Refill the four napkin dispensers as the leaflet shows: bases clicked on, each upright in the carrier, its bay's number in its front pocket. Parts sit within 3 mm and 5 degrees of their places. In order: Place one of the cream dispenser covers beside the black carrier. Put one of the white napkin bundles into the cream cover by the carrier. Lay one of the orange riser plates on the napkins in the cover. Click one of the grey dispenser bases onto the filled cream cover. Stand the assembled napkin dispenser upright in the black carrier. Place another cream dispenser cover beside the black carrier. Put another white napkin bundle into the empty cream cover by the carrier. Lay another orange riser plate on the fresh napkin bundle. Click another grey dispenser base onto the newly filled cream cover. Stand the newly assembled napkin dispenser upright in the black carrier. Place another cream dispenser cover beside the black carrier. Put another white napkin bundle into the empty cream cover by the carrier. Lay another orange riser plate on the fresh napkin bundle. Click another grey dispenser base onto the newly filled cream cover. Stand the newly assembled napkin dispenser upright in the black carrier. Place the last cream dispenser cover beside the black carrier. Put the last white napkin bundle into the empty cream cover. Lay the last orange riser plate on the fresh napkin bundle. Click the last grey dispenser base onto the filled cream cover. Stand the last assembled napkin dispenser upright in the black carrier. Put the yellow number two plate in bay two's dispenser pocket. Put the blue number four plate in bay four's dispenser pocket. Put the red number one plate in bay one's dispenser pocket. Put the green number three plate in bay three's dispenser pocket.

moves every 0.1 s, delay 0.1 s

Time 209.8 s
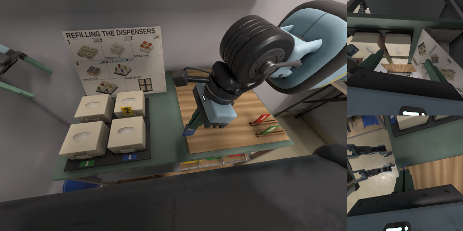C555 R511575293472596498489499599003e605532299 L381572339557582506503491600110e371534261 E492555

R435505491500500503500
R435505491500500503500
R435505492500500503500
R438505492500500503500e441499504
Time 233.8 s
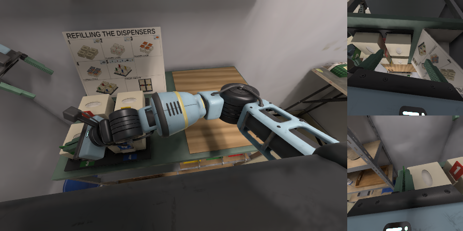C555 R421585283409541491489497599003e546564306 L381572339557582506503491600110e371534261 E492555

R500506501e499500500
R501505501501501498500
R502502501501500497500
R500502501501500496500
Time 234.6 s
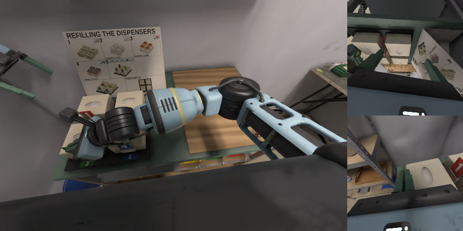C555 R421588283413549491488498599003e543559307 L381572339557582506503491600110e371534261 E492555

R497505500500500495500
R497505500500500496500
R498506500
R500506500500500499500
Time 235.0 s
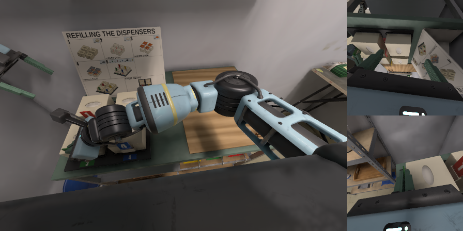C555 R419590283417555491488500599003e539555306 L381572339557582506503491600110e371534261 E492555

R500506500
R500504500
hold
hold
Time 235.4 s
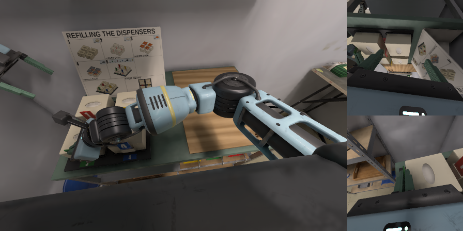C555 R419592283418556491488500599003e539556306 L381572339557582506503491600110e371534261 E492555

R500500500500500500515
hold
hold
hold
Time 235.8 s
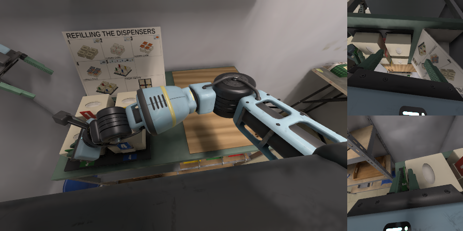C555 R419593283418556491488500599018e539556306 L381572339557582506503491600110e371534261 E492555

hold
R501493500
R503482501500500500522e502485503
R513475507
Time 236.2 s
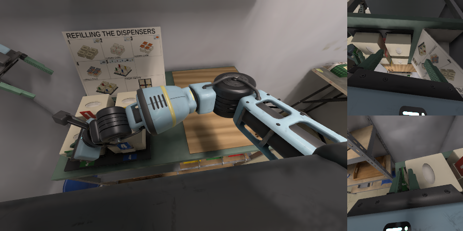C555 R419592283418556490488500599018e539556306 L381572339557582506503491600110e371534261 E492555

R527474514
R541479522
R551481527e553482510
R556484529e561483507
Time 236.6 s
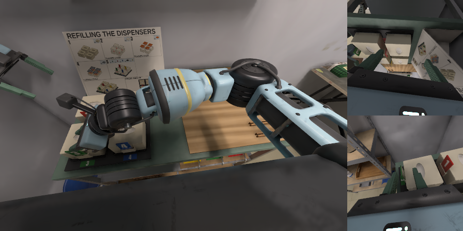C555 R430581288418556491489500599040e550548310 L381572339557582506503491600110e371534261 E492555

R557486529e561486501
R558486529
R558484530500500500540
R558486530500500500540
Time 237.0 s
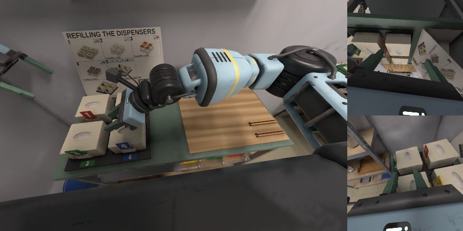C555 R454575300418556491489499599040e576542310 L381572339557582506503491599110e371534261 E492555

R557486530500499500540
R556486529499499499540
R553487528499500499536
R544490523500500500500
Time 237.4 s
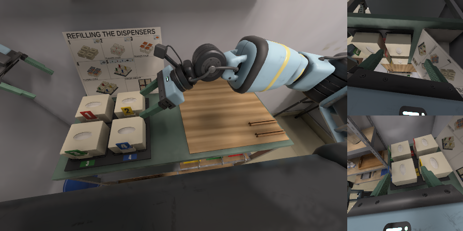C555 R479568312418556491489500599089e599544303 L381572339557582506503491600110e371534261 E492555

R531493516
R517496509
hold
hold
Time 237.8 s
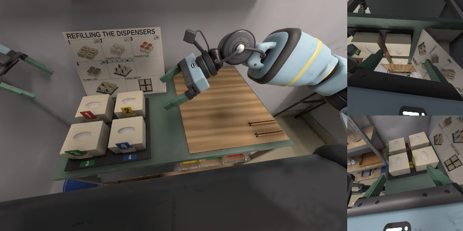C555 R493565319418556491489500599110e610545297 L381572339557582506503491600110e371534261 E492555

hold
hold
hold
hold
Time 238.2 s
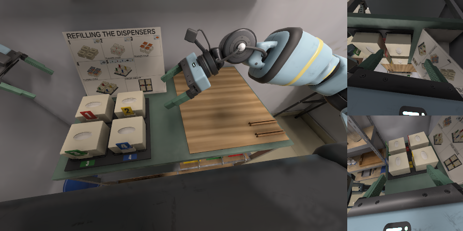C555 R494565319418556491488500599110e610545297 L381572339557582506503491600110e371534261 E492555

hold
hold
hold
hold
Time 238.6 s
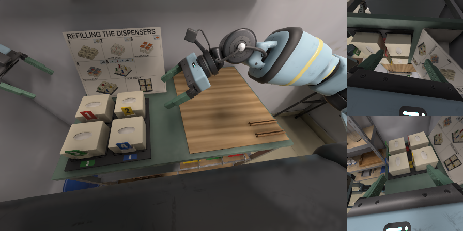C555 R494565319418556491489500599110e610545297 L381572339557582506503491600110e371534261 E492555

done
